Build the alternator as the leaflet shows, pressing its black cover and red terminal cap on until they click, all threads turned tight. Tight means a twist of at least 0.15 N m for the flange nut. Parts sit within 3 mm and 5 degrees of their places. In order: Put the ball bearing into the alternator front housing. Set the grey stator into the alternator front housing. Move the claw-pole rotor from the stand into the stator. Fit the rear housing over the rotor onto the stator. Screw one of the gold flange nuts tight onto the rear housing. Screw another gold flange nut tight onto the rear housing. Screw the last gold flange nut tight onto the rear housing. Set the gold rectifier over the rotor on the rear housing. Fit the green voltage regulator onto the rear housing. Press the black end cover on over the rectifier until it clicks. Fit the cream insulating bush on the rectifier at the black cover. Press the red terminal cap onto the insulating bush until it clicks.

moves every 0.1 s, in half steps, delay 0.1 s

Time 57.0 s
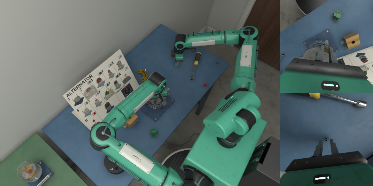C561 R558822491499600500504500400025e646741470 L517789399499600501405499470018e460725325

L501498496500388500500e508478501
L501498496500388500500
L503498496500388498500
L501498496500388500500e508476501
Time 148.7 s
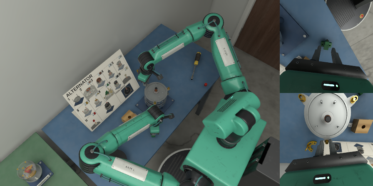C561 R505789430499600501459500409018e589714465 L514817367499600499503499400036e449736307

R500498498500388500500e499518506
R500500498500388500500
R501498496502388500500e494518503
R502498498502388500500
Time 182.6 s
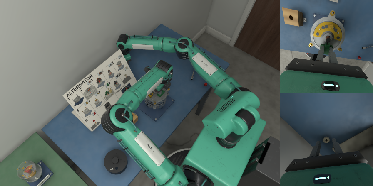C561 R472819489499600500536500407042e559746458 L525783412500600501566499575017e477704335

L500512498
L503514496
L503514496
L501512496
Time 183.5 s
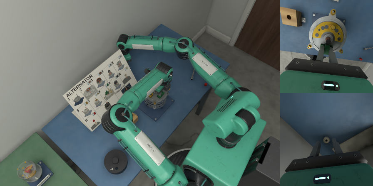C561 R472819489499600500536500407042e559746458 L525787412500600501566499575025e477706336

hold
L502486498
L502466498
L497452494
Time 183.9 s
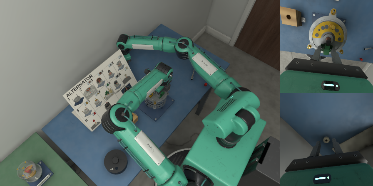C561 R472819489499600500536500407042e559746458 L525787412500600501566499575036e477706336

L488446482502502498500e494472473
L475448462502508498500e478476457
L458460438500516500500
L444476420500522500518
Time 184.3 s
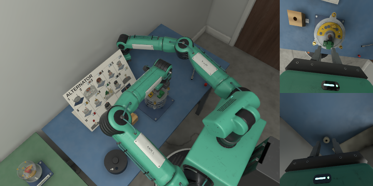C561 R473819489499600500536500407042e559746458 L523776408501600502568498573036e475700330

L437492411500528500500
L436504407498532500500
L436512407498534500500
L435518409498534500500
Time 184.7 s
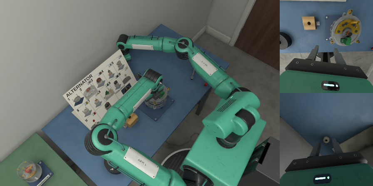C561 R472819489499600500536500407042e559746458 L510774391501600502581498558054e463701311

L435522409500534502500e456528403
L437528409500534502500e463530402
L437530409498534500500e467536401
L437534411498534500500e471542401
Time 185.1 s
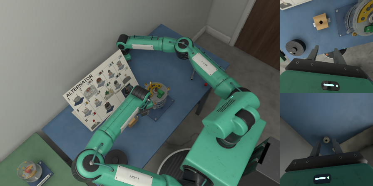C561 R472819489499600500536500407042e559746458 L496779371501600501593499536054e453706290

L439536413500534500500e477544398
L441540415500534500500e485546401
L441542415500534502500
L440546417498534502500
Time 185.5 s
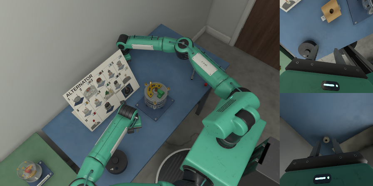C561 R472819489499600500536500407042e559746458 L482787353501600501599499511054e448715267

L444548420498534502500
L448550424500534500500e509544414
L453552431500534500500e512538423
L459548442500532502500
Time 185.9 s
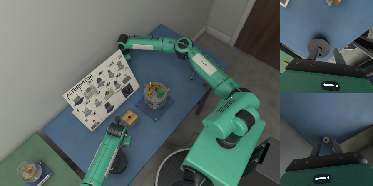C561 R472819489499600500536500407042e559746458 L470798335501600500599499485054e449726246

L470544456500526502500
L480536471500520500500
L490528485500512500500
L497516494500506502500
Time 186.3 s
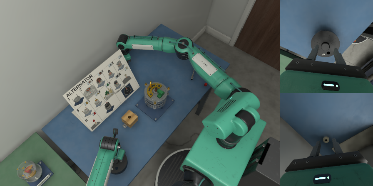C561 R472819489499600500536500407042e559746458 L462808325501600500594499466054e451732235

hold
hold
L502498500
hold
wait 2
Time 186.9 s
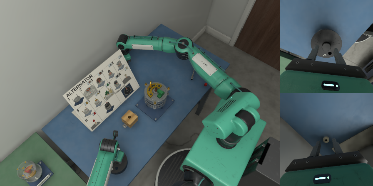C561 R472819489499600500536500407042e559746458 L461810324500600499593500464054e451734235

hold
L504498503
hold
L502498500
hold
L502500498
L502512498
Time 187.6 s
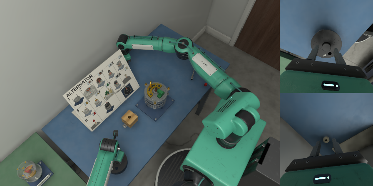C561 R472819489499600500536500407042e559746458 L462810325500600499593500464054e451734235

L502526500
L502528500
L500522498500502500500
L502512498
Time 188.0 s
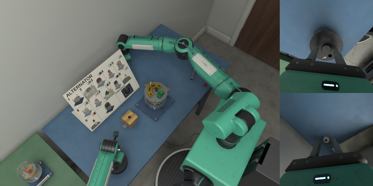C561 R472819489499600500536500407042e559746458 L462815325500600499593500464054e450735236

hold
hold
L502498500500500500460
L502498498500500500460
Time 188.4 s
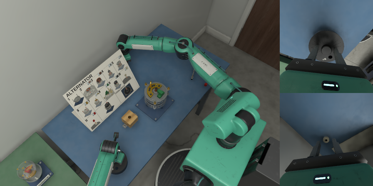C561 R472819489499600500536500407042e559746458 L462817325500600499593499463054e450736236

L502498498500500500460
L502498500500500500490
L502498500500500502490
L502498500500500502490
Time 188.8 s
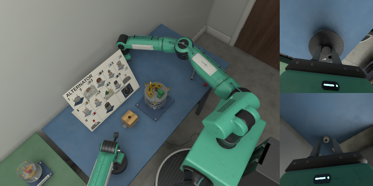C561 R472819489499600500536500407042e559746458 L462817325500600499593499463035e450736236

hold
hold
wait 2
L502480498
L500462498e504480499
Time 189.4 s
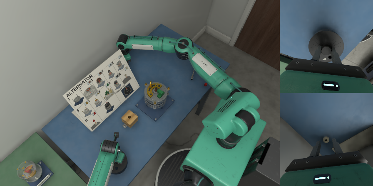C561 R472819489499600500536500407042e559746458 L462816325500600499593499463035e450736236

L502446500
L504440503
L509438511500506500500
L517440524500512500500
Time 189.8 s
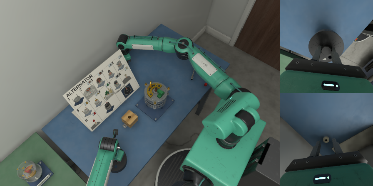C561 R472818489499600500536500407042e559747458 L462805325500600499593500463035e451732235

L529434542500524500500
L539428558500536500500e487456569
L543426568500550500500e487452581
L547428573500560500500e488456587
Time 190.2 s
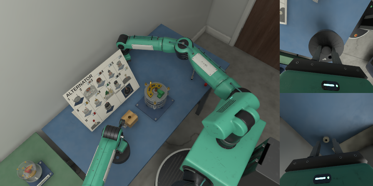C561 R472819489499600500536500407042e559747458 L468791335500600499583500444035e450725243

L549430573500564500500e492462590
L549432573500566500500e496464590
L549436575500568498500e502468593
L550438577500568498500e506470594
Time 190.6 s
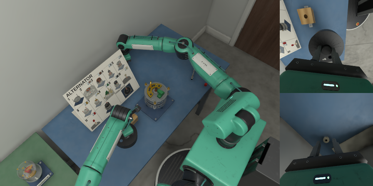C561 R472819489499600500536500407042e559746458 L478776351499600499547499412035e448716262

L550440579500566500500
L550440579500566500500
L552444580500566500500
L554446582502568500500e523484598
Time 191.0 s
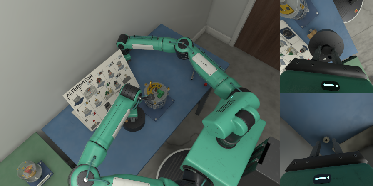C561 R472819489499600500536500407042e559746458 L488764369500600498499498400035e450709282

L554448582502568500500e530484597
L554450582500566500500e533490599
L555456584500566500500e537496600
L555462588500568500500e543500601
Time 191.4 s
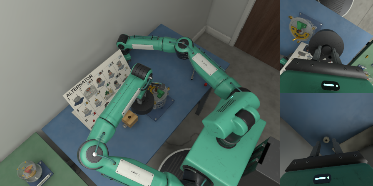C561 R472819489499600500536500407042e559746458 L500753387499600498451498413035e457706303

L557470588502568500500e548504597
L557478588502566500500e552508594
L552494582502560500500e551516587
L547514571500552500500e545522575
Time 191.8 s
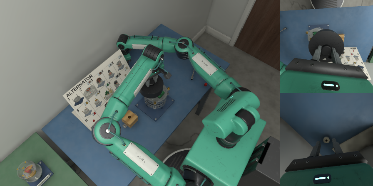C561 R472819489499600500536500407042e559746458 L512748406499600499415498447035e467706324

L535538553502540500500
L522556533502526500500
L510562513502514500500
L504562503
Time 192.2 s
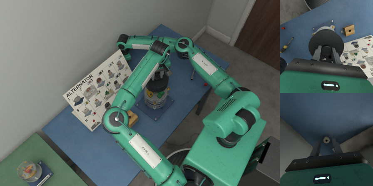C561 R472819489499600500536500407042e559746458 L519757417498600499404498471035e474711336

L500556498
L501550496500500500500
L501538496
L501526496
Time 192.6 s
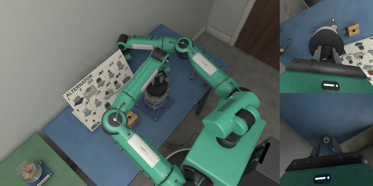C561 R472819489499600500536500407042e559746458 L519769418498600499404498472035e472718338

L501512496
hold
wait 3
L499496496
L499496494
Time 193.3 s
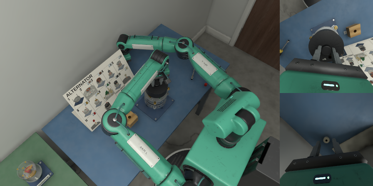C561 R472819489499600500536500407042e559746458 L519772418498600499404498472035e472720338

hold
hold
hold
L501502496500502500500
L503504496
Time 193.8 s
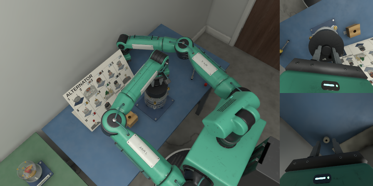C561 R472819489499600500536500407042e559746458 L518772417498600499404498472035e471720338

L503506496
L501506496
L501506496
L501508496
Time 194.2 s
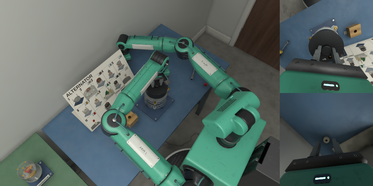C561 R472819489499600500536500407042e559746458 L519773417498600499404498473035e471721338

L500512498
L500516498
L503516496
L503510496
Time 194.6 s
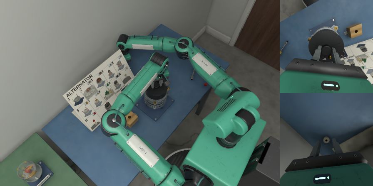C561 R472819489499600500536500407042e559746458 L518776417498600499404498473035e471722338

L501506496
L500506498
L500508498
L501510496
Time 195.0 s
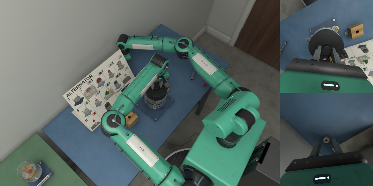C561 R472819489499600500536500407042e559746458 L519779417498600499404498473035e471724338

L501510496
L501516496500500500500
L501520496
L501526496
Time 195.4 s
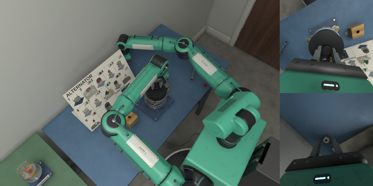C561 R473818489499600500536500407042e559746458 L519779417498600500404499473035e470724338

L501528496
L501528496
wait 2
L501514496
L501502496
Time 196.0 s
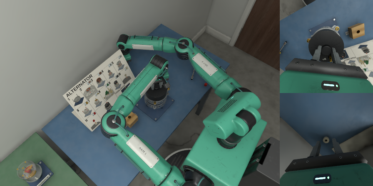C561 R473819489499600500536500407042e559747457 L519780417498600501404499473035e470724338

L501500496
hold
hold
hold
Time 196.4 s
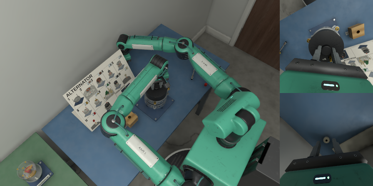C561 R472819489499600500536500407042e559747458 L519780417499600500404499473035e470724338

L501500496500502500519
hold
hold
hold
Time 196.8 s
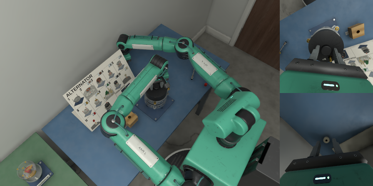C561 R472819489499600500536500407042e559746458 L518780417499600500404499473054e470724338

R503498496 L502498498
R503508496 L502486498
R503518496 L501472494500498500500
R501520496 L497468479e492480483
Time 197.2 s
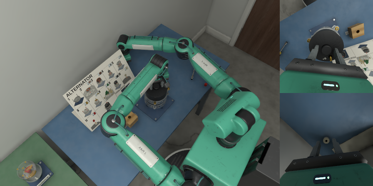C561 R473820489499600500536500407042e559747458 L519778417499600500404499473054e470724338

R501514496500500500460 L493472461
R501508496500500500460 L486478436
R503502496500500500460 L483486415500500498540
R503498496 L482494405500500498540
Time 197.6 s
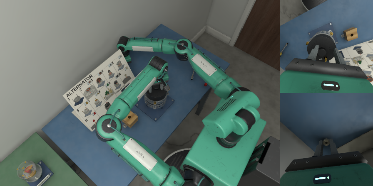C561 R472823489499600499536500407023e558749457 L517773407499600500404499472054e467720332

L481498403500500500540
L484500409500500500535
L485502417e467500433
L489502432
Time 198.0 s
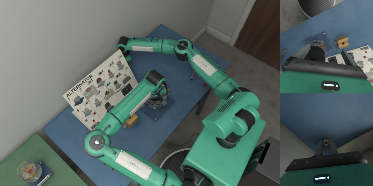C561 R472823489499600499536500407022e559749457 L513773388499600501404500473110e457720316

L491500446498500500500
L495500461
L495500473
L498500486
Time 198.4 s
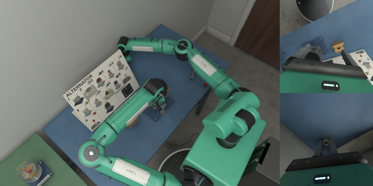C561 R473823489499600499536500407022e559749457 L511773378500600501404500473110e453719307

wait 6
L502500498
hold
hold
L500498498
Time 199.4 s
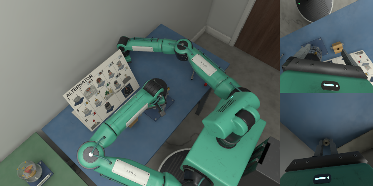C561 R473823489499600499536500407022e559749457 L511774377500600500404500473110e452720305

R500496498
R500482498
R503462496e495480495 Le498506500
R503442496e496466497
R503428496
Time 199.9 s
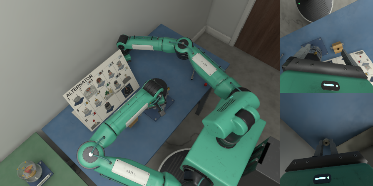C561 R473818489499600499536500407022e559747458 L511773377500600500404500473110e452720305

R502422498
R500422498
R500420498
R503420496
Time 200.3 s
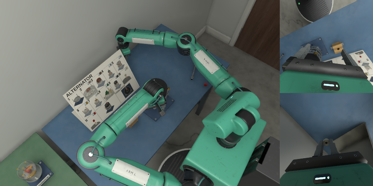C561 R472802489499600499536500407022e560739458 L511773377500600500404500473110e452720306

R503420496
R505420491500502498500e494462487
R516416474500506498500e515452496
R528414453500512500500e535446509
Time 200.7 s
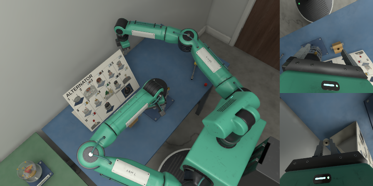C561 R473786488500600499535499406022e561731457 L511774377500600500404500473110e452720306

R541422437500518500500
R546432423500522500500
R550444416500526500500
R552452412498528500500e551464511
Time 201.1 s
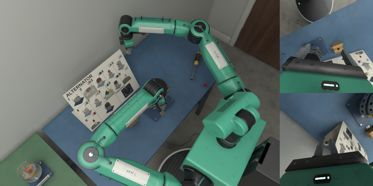C561 R482770474499600501522501402022e573719461 L511773377500600500404500473110e452720306

R554460410498528500500e547466508
R555466406498526498500e544472506
R557474405498526498500e540476503
R557482405498528500500e538480503
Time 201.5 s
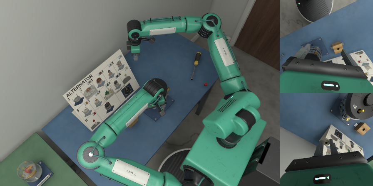C561 R493762455499600500502500400022e585711463 L511773377500600500404500473110e452720306

R557490403498528500500e536482503
R557496405498526500500e528482500
R552506410498526500500e520486499
R547514419498526500500e512492500
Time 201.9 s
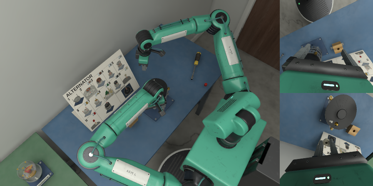C561 R505761436499600500483500402022e593706464 L511773377500600500404500473110e452720306

R537524436498520498500e506498501
R526530455498514500500e500502500
R516528474498508500500
R506520489500504500500
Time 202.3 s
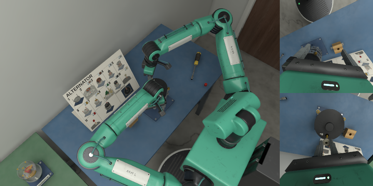C561 R512766424499600499470499405022e596705463 L511773377500600500404500473110e452720306

R503512496
hold
hold
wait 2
R501502496
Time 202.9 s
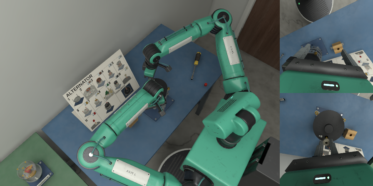C561 R512768424499600500469499405022e596706464 L511773377500600500404500473110e452720306

R501506496500500502500
R500506498
R500508498
R500516498
